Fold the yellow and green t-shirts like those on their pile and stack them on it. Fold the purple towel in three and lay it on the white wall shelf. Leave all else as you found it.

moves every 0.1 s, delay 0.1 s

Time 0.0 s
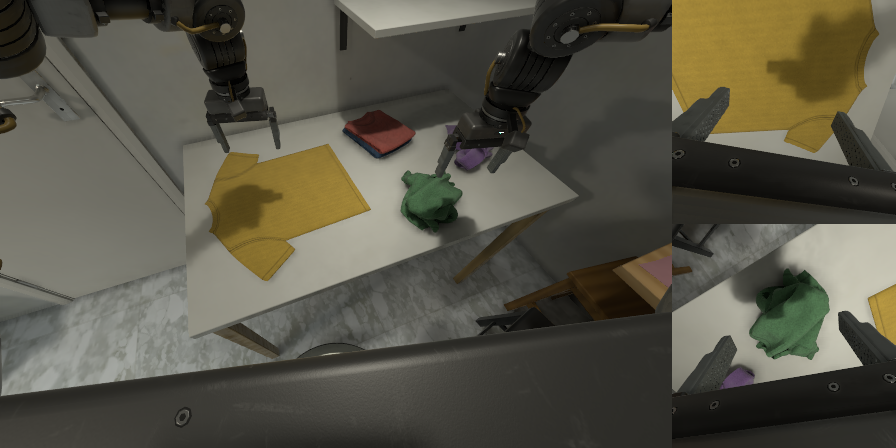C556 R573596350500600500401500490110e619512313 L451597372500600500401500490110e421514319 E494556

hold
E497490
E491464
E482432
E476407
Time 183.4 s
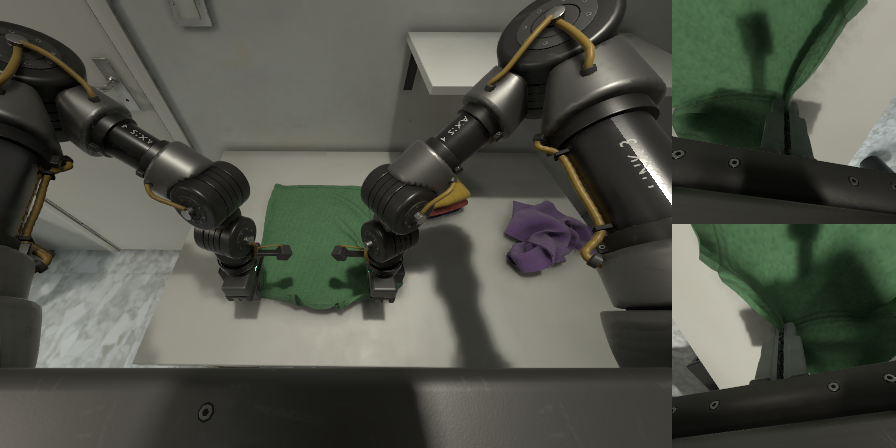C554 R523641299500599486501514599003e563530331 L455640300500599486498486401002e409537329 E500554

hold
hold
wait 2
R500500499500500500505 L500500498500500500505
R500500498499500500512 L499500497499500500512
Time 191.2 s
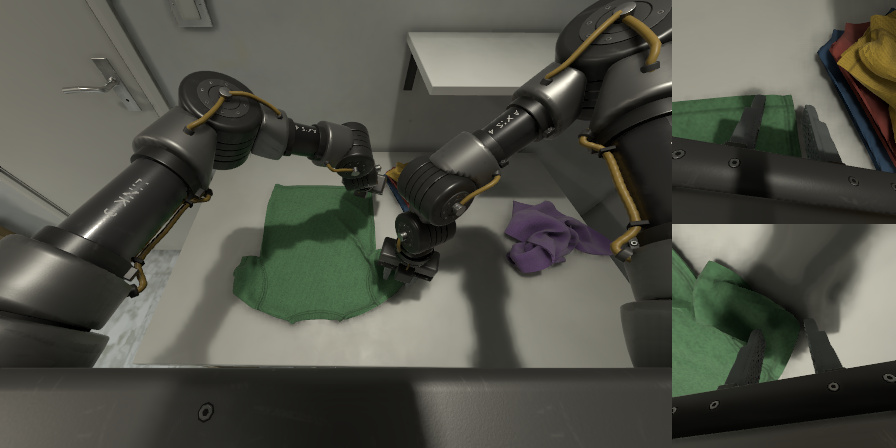C554 R538641309500600500594500465043e580532330 L526639385522579558593500464039e460552331 E500554

R500510500e503518502 L499510499
R500507500e503512502 L500508500e498511502
R500505499e501508501 L500505500e496511501
R500504499
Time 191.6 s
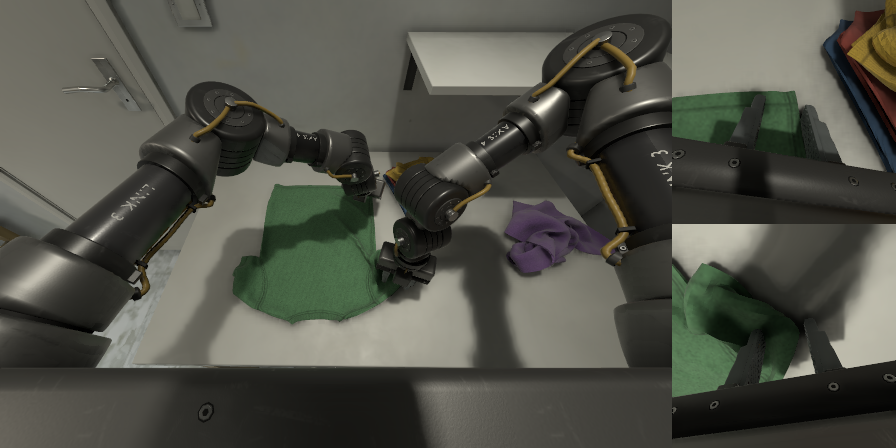C554 R538644309500600500594500465042e581537331 L526643385522579558593500464039e459556331 E500554

hold
hold
hold
R499503500499500499496 L499503501499500500495
R498503501499500499490 L498503501499500500490
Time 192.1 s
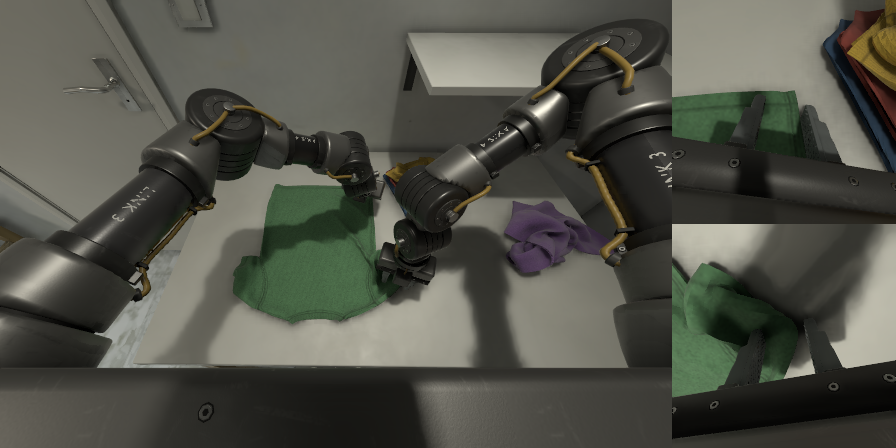C554 R538644309499600501594501465042e581537331 L526642385522579558593500464039e459556331 E500554

L497503501
R498504501499500499493 L496503502499500499490
R498503501
R498503501500500499495 L497503502500500500494
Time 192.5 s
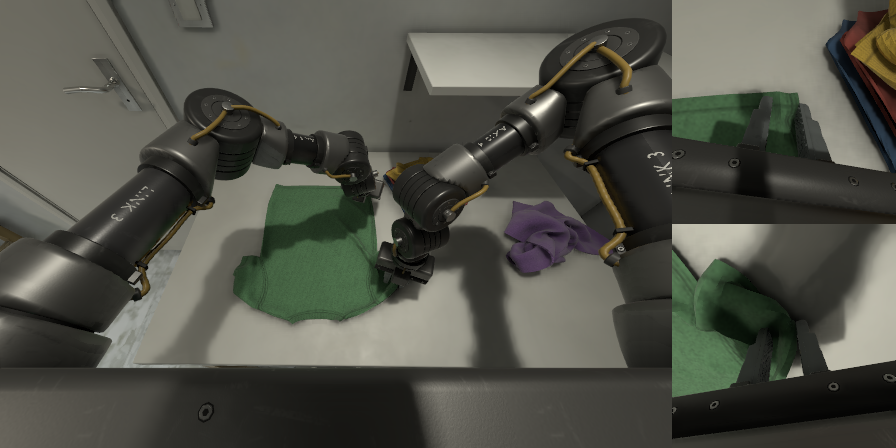C554 R537644309500600500594500465026e580537331 L525642386522579558593500464025e458556332 E500554

R498504501500500500500 L497503502
R498503501499500500495 L497503502499500500495
R497503501 L496503502
R498504501499500499494 L497503501499500500495
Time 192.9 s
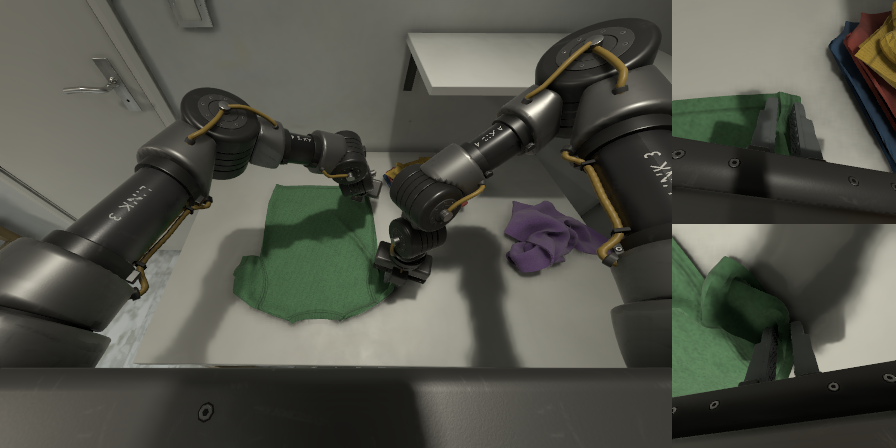C554 R536644310500600500594500465016e580537331 L525642386522579558593500464014e457556332 E500554

R497504502 L496503501
R498503501500500500497 L497503501500500501497
R497504501 L497503502
R497504501 L497503502499500500495
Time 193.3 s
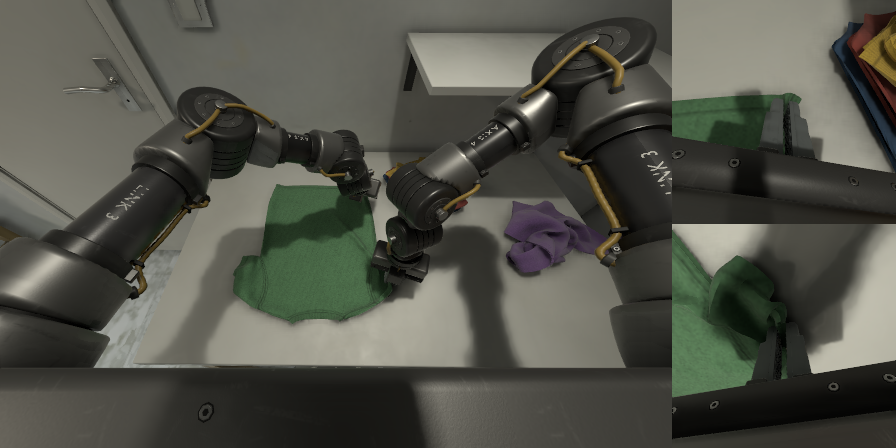C554 R535644310500600501594500465007e579537332 L524642386522578558593500464004e457555332 E500554

R497503502 L496503502499500500500
R496504502 L496503502
hold
hold
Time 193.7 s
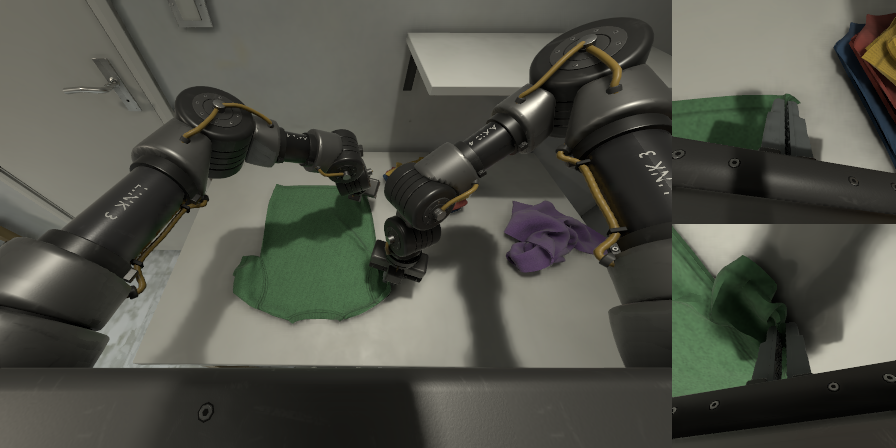C554 R534644311500600501594500465007e578537332 L523642387523579558593500464002e456555332 E500554

L498503501
hold
hold
R496497501 L497500501499500500500
R493490501499500499500 L495497501499500499500
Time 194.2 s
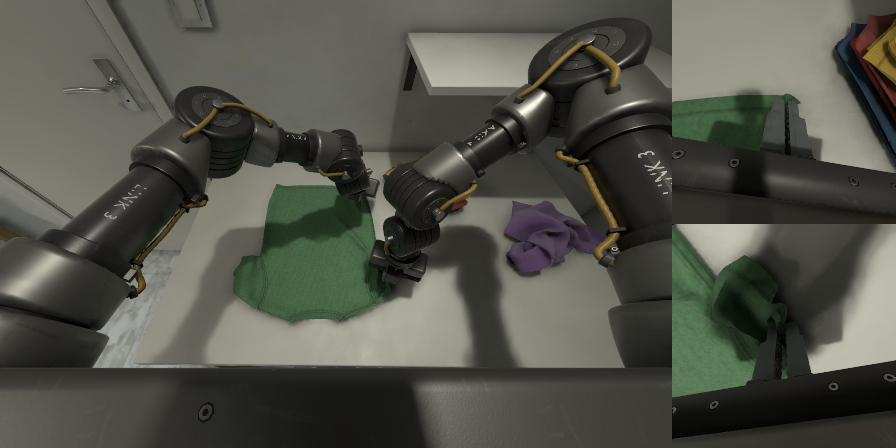C554 R533643311500600500594500465006e577537332 L522642387523579557593499464002e455555332 E500554

R491483500499500499495 L494493501499500498500
R488478500500500499500 L494490500499500497500
R485477499500500498500 L494489499499500497500
R482479499500500498500 L493490500498500497500
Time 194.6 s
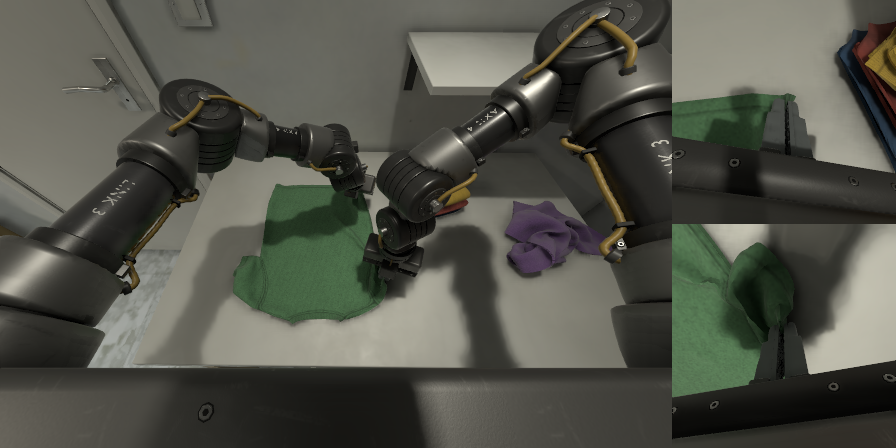C554 R528635310502600500594498465003e572529330 L520639386525579556593496464002e450553333 E500554

R479481500500500498500 L490491501498500497500
R476484500 L489492501498500497500
R474487500500500499500e473486495 L489493500499500497500
R472490500500500498500 L488494499499501497500
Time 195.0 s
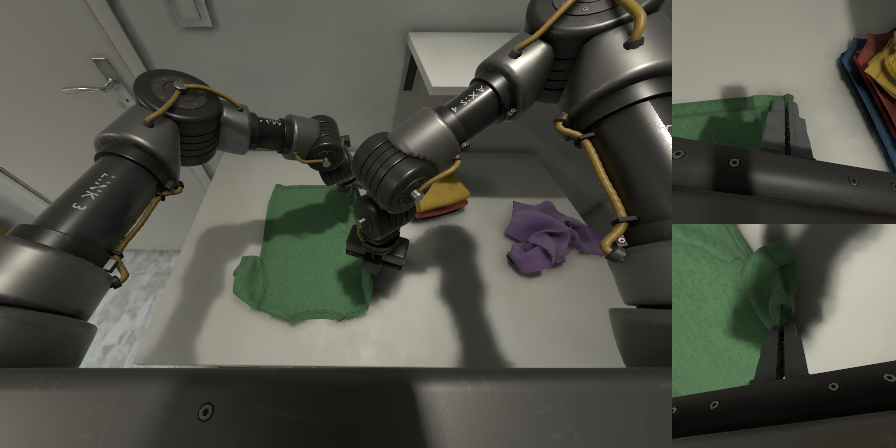C554 R519628310504600500593496465003e562523329 L516636387528579554593491465002e444550334 E500554

R471494500 L487496500499501497500
R470499500500500499500 L487499500498500496500
R471504501500500499500 L488500500498500496500
R473506500500500498500 L488501500498500497500
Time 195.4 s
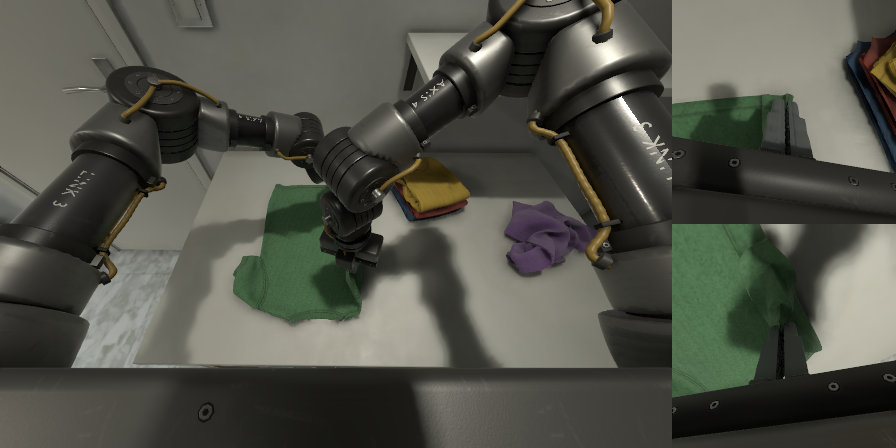C554 R507627311506600500593494465003e550522327 L511635387532579553592486464002e435550334 E500554

R474511500500500498500 L488503500498500497500
R475516500 L489506500498500496500
R480519500500500499500 L491508500499501496500
R485520500500500499500 L494508500499501497500
